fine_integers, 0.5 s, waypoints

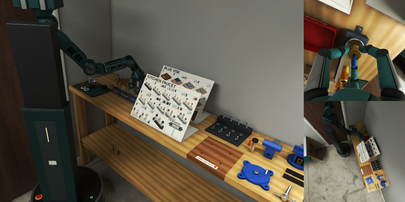R 257 -512 95, 0 0 -100, -59 81 0, 30, tips 0 -23 151, 20 11 151, -21 12 151. Base. Camera -1285 -526 791, 89 -6 -45, -4 -100 5
25658,-51238,9481,-9714,29822,13,3019,0,-2303,15076,1963,1133,15115,-2120,1224,15149,0,0,0

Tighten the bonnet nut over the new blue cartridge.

25816,-51281,9559,-9706,29821,-51,1563,0,-2096,14971,1676,941,15025,-1809,1018,15038,-14,0,4
